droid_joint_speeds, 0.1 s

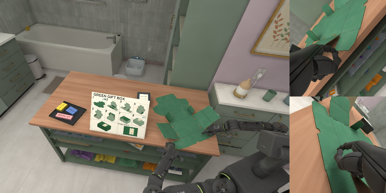R joints 69 67 -81 132 62 -48 23, 423 -137 15, 6 7 -100, 66 75 9, 0, tips 27 65 80, 24 93 102, 5 34 54, -8 31 50, -19 32 46. L joints 107 81 -123 135 65 -39 22, 409 224 15, 6 0 -100, -75 65 -5, 0, tips 27 -65 79, 24 -92 102, 5 -34 54, -8 -32 49, -18 -31 46. Torso joints 610. Base. Camera 10 671 1074, 64 -32 -70, -38 -92 8

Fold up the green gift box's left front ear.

[0.01, 0.00, -0.01, 0.01, 0.00, 0.00, 0.01, 1.00, 0.000, 0.000, 0.000, 0.000, 0.000, 0.000, 0.000, 0.000, 0.000, 0.000, 0.000, 0.000, 0.000, 0.000, 0.000, 0.00, 0.02, 0.00, 0.01, 0.00, -0.01, -0.01, 1.00, 0.000, 0.000, 0.000, 0.000, 0.000, 0.000, 0.000, 0.000, 0.000, 0.000, 0.000, 0.000, 0.000, 0.000, 0.000, 0.000, 0.000, 0.000, 0.00]
